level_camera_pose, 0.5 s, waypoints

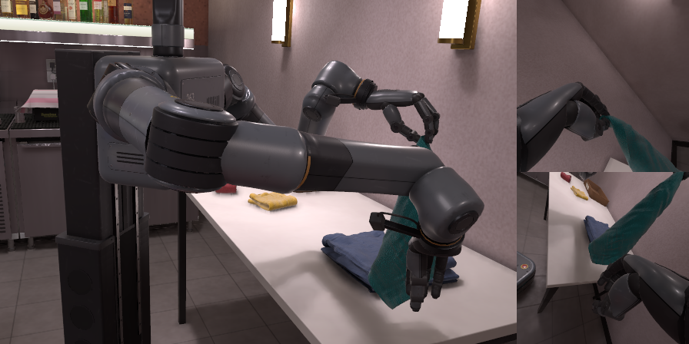R 278 380 697, -1 100 0, 33 0 95, 30, tips 17 23 124, 26 70 125, 6 70 125, -15 70 121. L 334 154 914, 52 82 -25, -73 57 36, 0, tips 17 -43 121, 24 -57 124, 6 -56 123, -13 -53 121. Base. Camera 1367, 1 25 97, 100 -4 0
R569595424499600500533500595030t500500500i500500500m500500500r500500500 L584539479552582475427557536000t500500500i500500500m500500500r500500500 B500500500

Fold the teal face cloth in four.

Lt502485493i499512495m500503498
